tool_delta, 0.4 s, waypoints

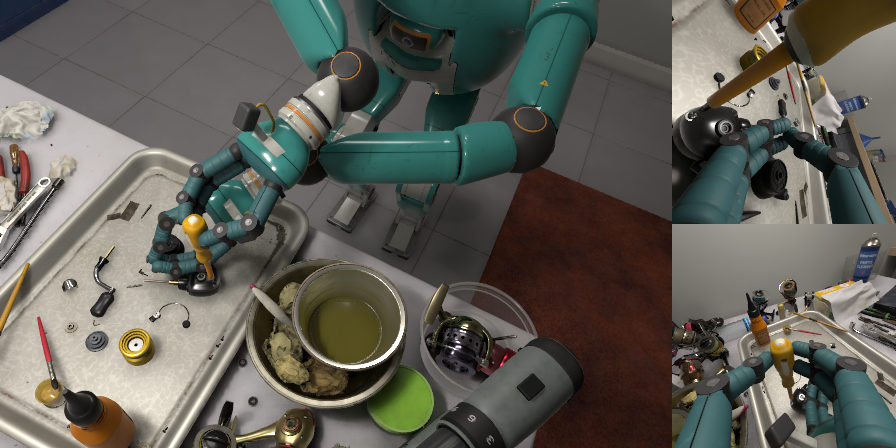R -106 474 327, -66 42 -62, -66 7 75, 17, tips 0 -18 145, 12 15 146, -12 16 146. L -176 593 351, -78 35 -51, -53 -80 27, 0, tips 0 7 145, 12 -1 145, -12 -2 146. Camera 1375, 8 81 58, 100 -9 0

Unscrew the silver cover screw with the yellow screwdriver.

R498499500478501511485t500516493i500486494m500488496 L499496502499500499500t500497499i500498500m500500500
